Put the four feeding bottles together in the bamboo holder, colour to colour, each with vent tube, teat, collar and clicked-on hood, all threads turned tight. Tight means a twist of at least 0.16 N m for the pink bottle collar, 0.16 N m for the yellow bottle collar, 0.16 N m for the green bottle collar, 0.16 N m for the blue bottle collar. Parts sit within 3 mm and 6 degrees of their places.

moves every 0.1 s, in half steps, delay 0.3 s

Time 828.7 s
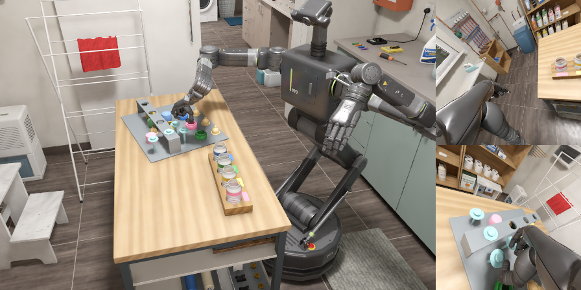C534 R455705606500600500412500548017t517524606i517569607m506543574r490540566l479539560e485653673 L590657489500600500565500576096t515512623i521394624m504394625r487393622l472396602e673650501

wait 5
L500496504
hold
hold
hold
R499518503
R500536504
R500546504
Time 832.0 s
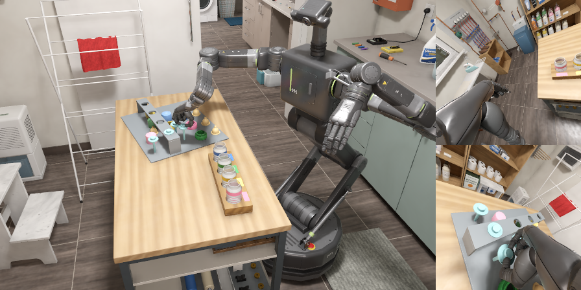C534 R455710606499600500410499543009t518529606i518564608m507544570r490540562l479540555e485656674 L589657490500600500565500576096t515512623i521394624m504394625r487393622l472396602e673650501

R559472382500458500500m500500497r500501497l500501498
R560480380499458498500
R562482379499458498500
R562482381498458501500m500501498r499501499l500501499
R561480383498458501500
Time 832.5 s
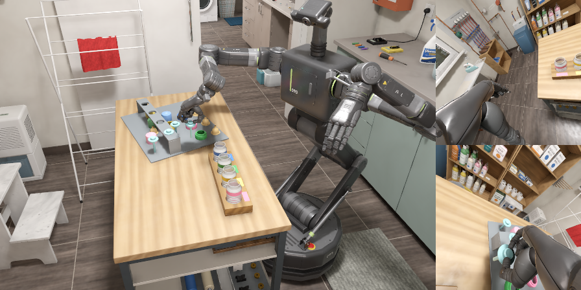C534 R467696583499600500400499506009t518529607i518564608m507544565r491541558l479541553e485648663 L590657489500600500565500576096t515512623i521394624m504394625r487393622l472396602e672650501

R561480383498458501500
R561480382498460501500i501493497r500501499
R561482382498460501500
R561482382498458501500
R561480383497458499500
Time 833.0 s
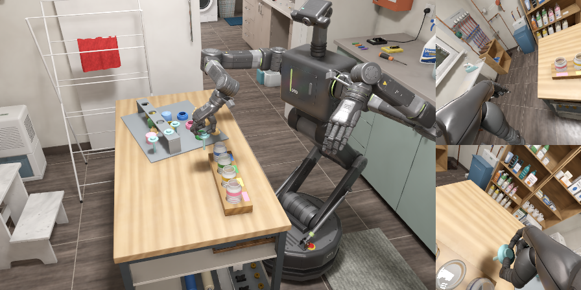C534 R483691553499600500405500470010t518529607i518564608m507545563r490542557l478542551e488645640 L590657489500600500565500576096t515512623i521394624m504394625r487393622l472396602e672650501

R561480382497458499500
R559480382498460501500
R559484382498458501500
R556490392498458501500
R541504421498466501500
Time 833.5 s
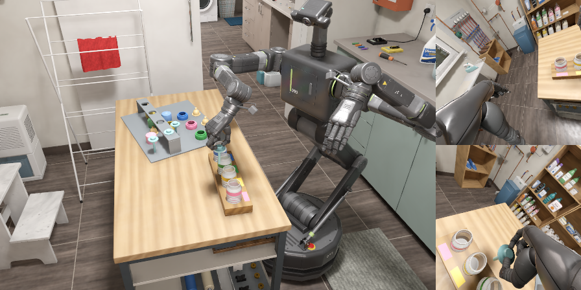C534 R498687522500600500421500439010t518529607i518563608m507545563r490543556l478542551e499644618 L590657489500600500565500576096t515512623i521394624m504394625r487393622l472396602e672650501

R525516452496476501500
R509516479496486501500
R504510492497492499500
R501502497
hold
